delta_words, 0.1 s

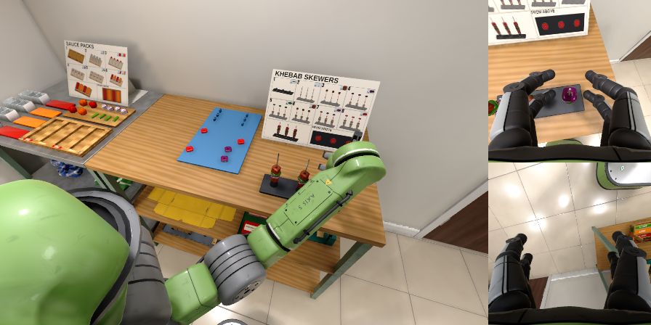R 545 729 6, 0 100 0, -88 0 48, 126, tips 18 -74 147, 18 74 147, -18 74 147, -18 -74 147. L 293 469 432, 31 71 63, 90 0 -45, 45, tips 18 31 146, 18 -30 146, -18 -31 146, -18 32 147. Base. Head 29 46. Camera 1488, 0 72 70, 100 0 0

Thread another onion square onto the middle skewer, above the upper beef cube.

R right 0 tipaway 0i500500500m500500500 L left 23 up 36 near 15 ccw 1 open 2t500500500i500498500m500499500r500501500 B500500500 E499500
